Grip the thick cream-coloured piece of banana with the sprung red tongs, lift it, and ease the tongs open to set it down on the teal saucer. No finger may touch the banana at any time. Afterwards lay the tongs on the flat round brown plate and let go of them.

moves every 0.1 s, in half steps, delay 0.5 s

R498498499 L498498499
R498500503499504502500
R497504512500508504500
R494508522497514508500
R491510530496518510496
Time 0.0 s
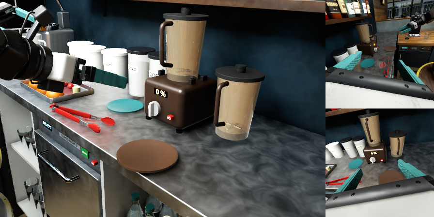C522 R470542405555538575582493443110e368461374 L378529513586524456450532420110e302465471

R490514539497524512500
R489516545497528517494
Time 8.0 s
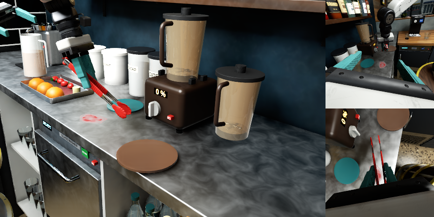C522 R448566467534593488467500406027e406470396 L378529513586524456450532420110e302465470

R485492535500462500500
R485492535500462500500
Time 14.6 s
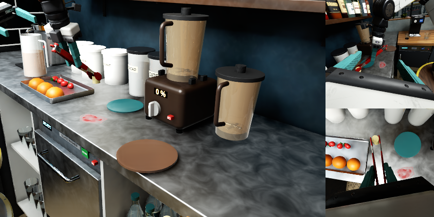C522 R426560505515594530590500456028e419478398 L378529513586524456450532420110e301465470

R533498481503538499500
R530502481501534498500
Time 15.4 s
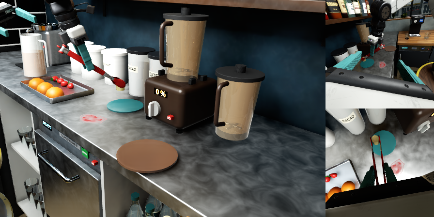C522 R440561498529594518552500415028e414474400 L378529513586524456450532420110e301465470

hold
hold
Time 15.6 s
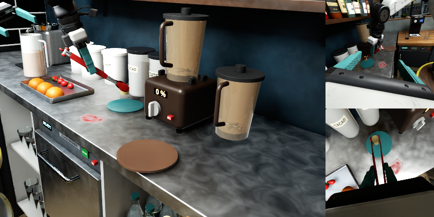C522 R442564496530594515545500411028e414475401 L378529513586524456450532420110e301465470

R499498497
R499500497
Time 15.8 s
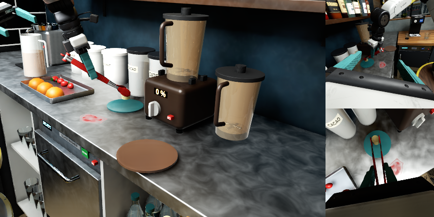C522 R443568496531594515543500410028e415476402 L378529513586524456450532420110e301465470

R499504497
R498508499
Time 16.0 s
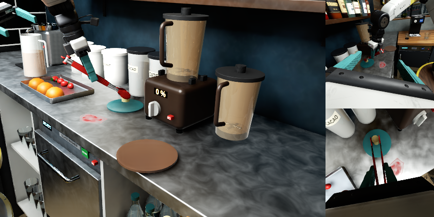C522 R443570496531594514543500410028e416476403 L378529513586524456450532420110e301465470

R498512499
R499514497
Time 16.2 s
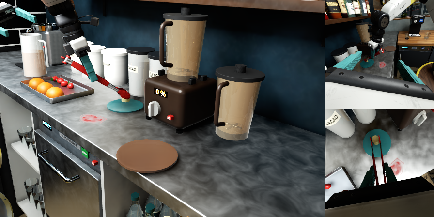C522 R443570496531594514543500410028e416476403 L378529513586524456450532420110e301465470

R499512497
R499508497
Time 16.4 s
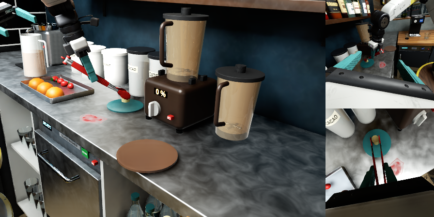C522 R443570496531594514543500410028e416476403 L378529513586524456450532420110e301465470

hold
R499500497500500500510
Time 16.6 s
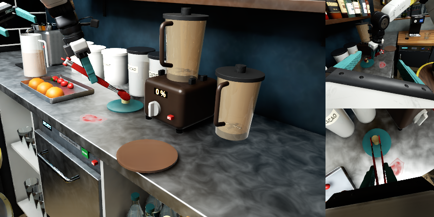C522 R443571496531594514543500410028e416477403 L378529513586524456450532420110e301465470

R499500497500502500503
hold
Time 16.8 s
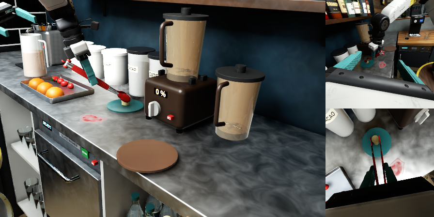C522 R443573496531594514543500410028e417477404 L378529513586524456450532420110e301465470

R499498497500500500500
hold
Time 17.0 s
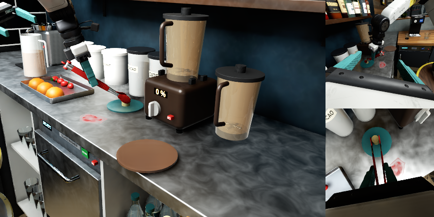C522 R443574496531594515543500410028e417477404 L378529513586524456450532420110e301465470

hold
R498498499
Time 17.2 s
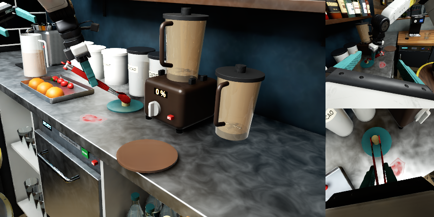C522 R443574496531594515543500410028e417477404 L378529513586524456450532420110e301465470

hold
hold
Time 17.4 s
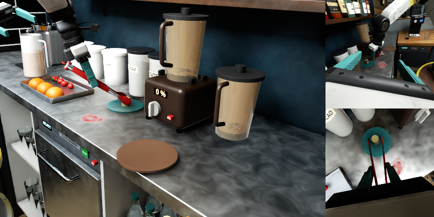C522 R443574496531594514542500409038e417477404 L378529513586524456450532420110e301465470

hold
R496468495e498496492
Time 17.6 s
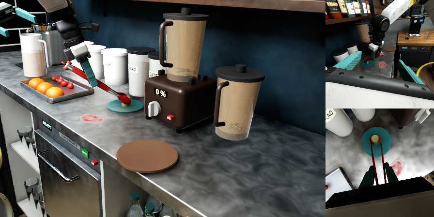C522 R443574496531594514542500409031e417477404 L378529513586524456450532420110e301465470

R493442493
R488448485
